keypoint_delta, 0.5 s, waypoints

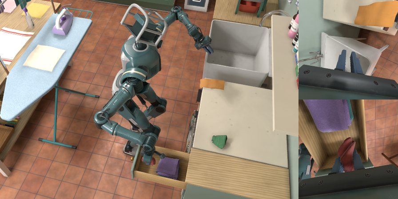R 3 1607 786, -3 100 0, -22 -1 -97, 23. L 444 1428 1542, 67 72 -19, -69 70 19, 14. Base. Camera 2458, 0 79 61, 100 0 0

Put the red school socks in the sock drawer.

R495560500496500498498500507 L500500500 B500500500
